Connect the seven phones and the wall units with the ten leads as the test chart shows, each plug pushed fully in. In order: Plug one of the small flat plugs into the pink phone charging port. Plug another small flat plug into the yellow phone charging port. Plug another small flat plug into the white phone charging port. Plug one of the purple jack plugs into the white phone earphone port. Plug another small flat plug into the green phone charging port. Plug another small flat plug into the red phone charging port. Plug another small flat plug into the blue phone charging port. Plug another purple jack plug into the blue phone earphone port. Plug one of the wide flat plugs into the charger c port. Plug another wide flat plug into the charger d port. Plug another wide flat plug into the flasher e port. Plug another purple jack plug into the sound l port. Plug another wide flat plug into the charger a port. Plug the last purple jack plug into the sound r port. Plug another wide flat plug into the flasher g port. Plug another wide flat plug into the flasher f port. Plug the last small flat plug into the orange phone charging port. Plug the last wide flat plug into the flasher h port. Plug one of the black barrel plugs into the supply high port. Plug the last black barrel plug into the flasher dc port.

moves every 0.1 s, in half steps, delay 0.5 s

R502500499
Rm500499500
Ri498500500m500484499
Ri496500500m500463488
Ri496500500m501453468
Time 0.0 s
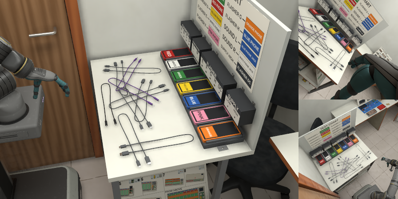C541 R420659443500600500598500518081t513490603i518589604m503590605e345621495

Ri497500500m502465463
Rm501485474
hold
Rm500499495
Rm500500496
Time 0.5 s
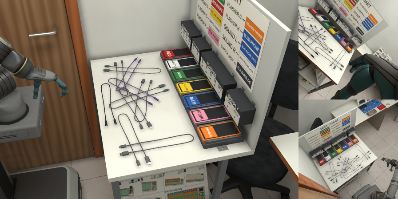C541 R420659443500600500598500519068t513490603i514589604m504551592e345621495

B504500500
B516500502
B531501504
B544501505
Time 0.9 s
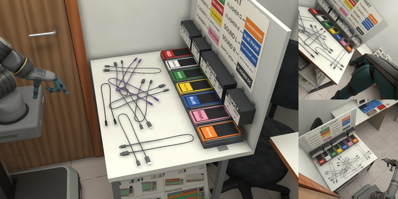C541 R420659443500600500598500519061t513490603i513589604m505537566e345621495

B553501506
B557501506
B557502506
B553502506
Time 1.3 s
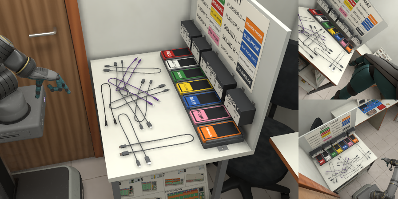C541 R423659444501600500598499519061t513489603i513589604m505537563e348621496

B544501505
B531500504
B515500502
hold
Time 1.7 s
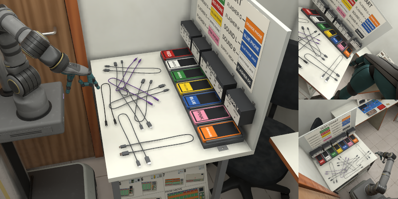C541 R451659452500600500598500521061t513489603i513589604m505537563e375621502

hold
hold
hold
R503500501
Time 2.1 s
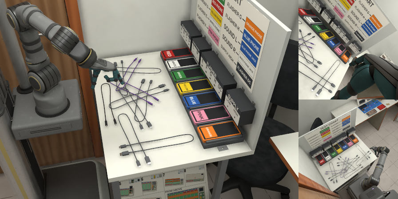C541 R465659456500600500598500522061t513489603i513589604m505537563e387621505

hold
hold
B500498500
B500488500
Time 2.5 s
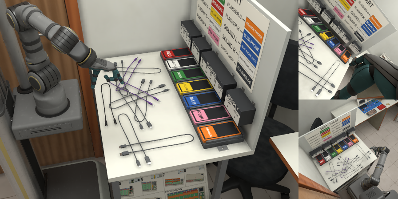C541 R464659456500600500598500522061t513489603i513589604m505537563e388621506

B500472500
B500458500
B501451500
B501453500
B500463501
